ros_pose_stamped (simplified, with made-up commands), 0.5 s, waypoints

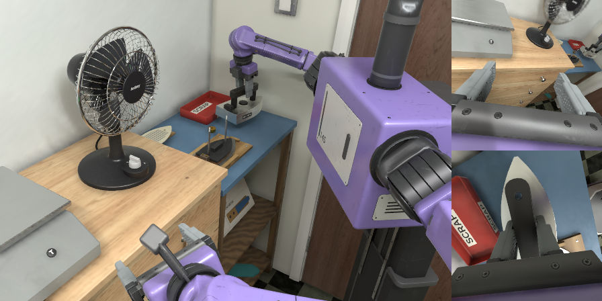R 196 -676 140, -14 -10 -99, -61 79 0, 32. L 511 300 321, 35 -87 -36, -87 -44 22, 94. Base. Camera 495 757 775, -14 -84 -52, -99 13 5
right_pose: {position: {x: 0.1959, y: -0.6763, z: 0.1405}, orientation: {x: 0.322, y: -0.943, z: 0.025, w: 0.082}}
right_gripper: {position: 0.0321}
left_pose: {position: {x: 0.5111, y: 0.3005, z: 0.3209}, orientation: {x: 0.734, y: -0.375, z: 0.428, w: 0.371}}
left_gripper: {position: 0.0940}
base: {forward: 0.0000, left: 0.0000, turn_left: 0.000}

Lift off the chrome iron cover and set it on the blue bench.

right_pose: {position: {x: 0.1943, y: -0.6808, z: 0.0849}, orientation: {x: 0.306, y: -0.948, z: 0.025, w: 0.081}}
right_gripper: {position: 0.0011}
left_pose: {position: {x: 0.5111, y: 0.3012, z: 0.3206}, orientation: {x: 0.734, y: -0.375, z: 0.429, w: 0.371}}
base: {forward: -0.0002, left: 0.0000, turn_left: 0.001}
